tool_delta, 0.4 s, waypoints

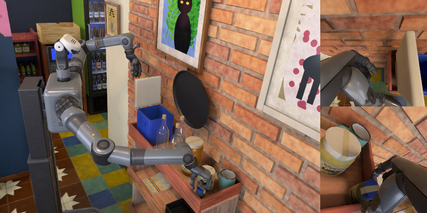R 248 898 977, -1 99 -13, 100 0 -8, 36, tips 17 10 124, 27 83 125, 6 44 75, -13 40 66. L -126 607 1685, -1 82 -58, -46 -52 -72, 45, tips 17 -16 123, 26 -77 124, 6 -78 124, -15 -78 121. Camera 990, 3 44 90, 100 -6 0

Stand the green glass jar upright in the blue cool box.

R500500502500500500497t500505500i500496500m500500500r500500501 L500500500500500500501t500500500i500500500m500500500r500500500
